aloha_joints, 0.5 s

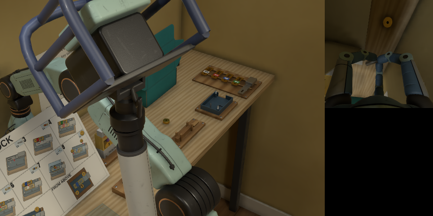R joints 4 46 66 1 61 9, 617 -46 81, 0 0 -100, 97 -24 0, 5, tips 0 -14 132, 4 2 130, -11 7 132. Torso joints 285. Base. Camera -445 703 1101, 47 -67 -57, -82 -58 0
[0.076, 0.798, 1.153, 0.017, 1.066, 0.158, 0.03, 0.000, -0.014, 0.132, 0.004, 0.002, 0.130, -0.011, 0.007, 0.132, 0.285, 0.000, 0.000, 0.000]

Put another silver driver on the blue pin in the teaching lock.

[0.245, 0.802, 1.025, 0.037, 1.198, -0.015, 0.00, 0.000, -0.011, 0.130, 0.002, 0.001, 0.130, -0.009, 0.002, 0.130, 0.285, 0.000, 0.000, 0.000]
